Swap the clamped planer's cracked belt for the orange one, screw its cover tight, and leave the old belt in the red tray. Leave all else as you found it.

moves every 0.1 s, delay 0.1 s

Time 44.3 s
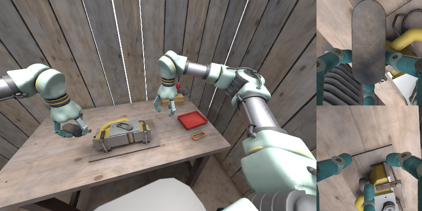C536 R508587361500600500446500416056t500464646i531518646m469518646e576540339 L412591329499600499480501598042t500529646i526485646m476486645e379529267 E479536

R436510484501494500500
R436510484501494500500
R436510484501494500500
R436510484500494500500
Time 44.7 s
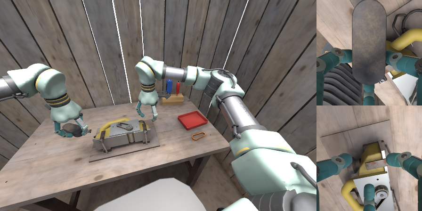C536 R486591356500600500452500412056t500464646i531518646m469518646e557541344 L412591329499600499480501598042t500529646i526485646m476486645e380529267 E479536

R437510484500494500500
R437510485500494500500
R441509486500494500500
R449508487500495500500
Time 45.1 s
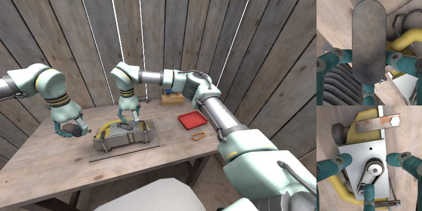C536 R464595351500600500459500409056t500464646i531518646m469518646e536543343 L412591329499600499480501598042t500529646i526485646m476486645e380529267 E479536

R467505491
R484502495
hold
hold
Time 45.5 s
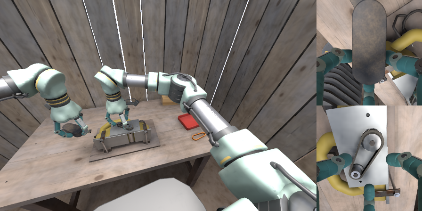C536 R453597349501600500462500407056t500464646i531518646m469518646e523544340 L412591329499600499480501598042t500529646i526485646m476486645e380529267 E479536

hold
hold
Lm532520480
R503499499
R504499500
